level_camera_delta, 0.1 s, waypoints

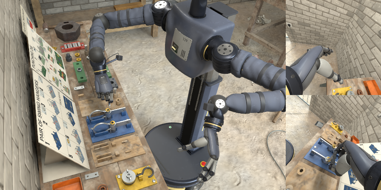R -137 907 913, 0 100 1, 35 1 -94, 5, tips 18 33 106, 18 60 108, 6 45 63, -10 42 56, -22 42 51. L 182 778 488, -73 61 -31, -49 -15 86, 96, tips 15 12 123, 21 -106 124, 4 -106 125, -13 -107 122, -28 -104 102. Base. Camera 1025, 2 69 72, 100 -3 0

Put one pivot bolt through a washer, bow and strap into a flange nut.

R496501489500485500495t500505497i501494497m500499501r500500500l501500500 L500499500500501500500 B500500500
